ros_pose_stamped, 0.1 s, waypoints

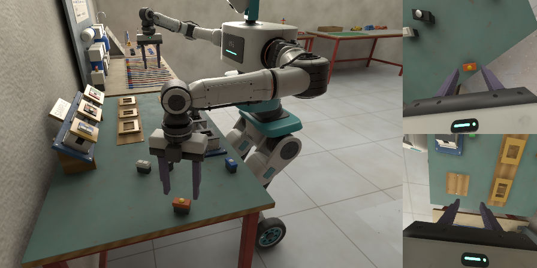R 428 -420 188, 0 0 -100, 100 -4 0, 62. L 497 482 74, 0 0 -100, -85 53 0, 68. Base. Camera 595 950 508, -27 -83 -49, -95 32 -1
right_pose: {position: {x: 0.4278, y: -0.4199, z: 0.1884}, orientation: {x: -0.719, y: -0.695, z: 0.000, w: 0.001}}
right_gripper: {position: 0.0617}
left_pose: {position: {x: 0.4971, y: 0.4820, z: 0.0738}, orientation: {x: -0.484, y: 0.875, z: -0.001, w: 0.001}}
left_gripper: {position: 0.0677}
base: {forward: 0.0000, left: 0.0000, turn_left: 0.000}

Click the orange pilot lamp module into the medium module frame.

right_pose: {position: {x: 0.4279, y: -0.4190, z: 0.1879}, orientation: {x: -0.720, y: -0.694, z: -0.001, w: -0.001}}
left_pose: {position: {x: 0.4985, y: 0.4833, z: 0.0589}, orientation: {x: -0.485, y: 0.875, z: -0.002, w: -0.001}}
